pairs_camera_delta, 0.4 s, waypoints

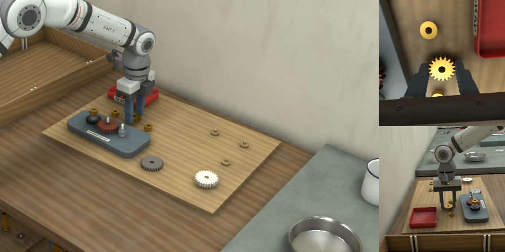R -149 -31 1711, -9 84 54, 53 -42 73, 38. Base. Camera 948, 9 -84 -54

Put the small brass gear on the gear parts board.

position x=+0 y=+6 z=+3 rotation rx=+0.0 ry=+0.4 rz=+0.3 grip=+12 | base forward=+0 left=+0 turn_left=+0.0
